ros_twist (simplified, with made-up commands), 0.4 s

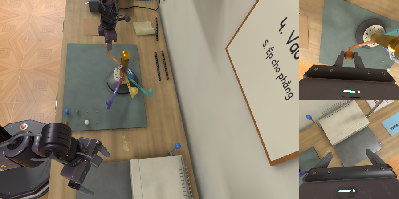R 598 -124 281, 47 -5 -88, -10 -99 1, 110. L 433 477 178, -1 0 -100, 54 -84 0, 30. Base. Camera 672 -252 984, 3 52 -85, 96 22 16

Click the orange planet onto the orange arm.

right_twist: {linear: {x: -0.001, y: -0.001, z: 0.001}, angular: {x: 0.00, y: 0.00, z: 0.00}}
right_gripper: {position: 0.110}
left_twist: {linear: {x: -0.001, y: 0.000, z: 0.001}, angular: {x: -0.01, y: 0.00, z: 0.00}}
left_gripper: {position: 0.044}
cmd_vel: {linear: {x: 0.000, y: 0.000}, angular: {z: 0.000}}
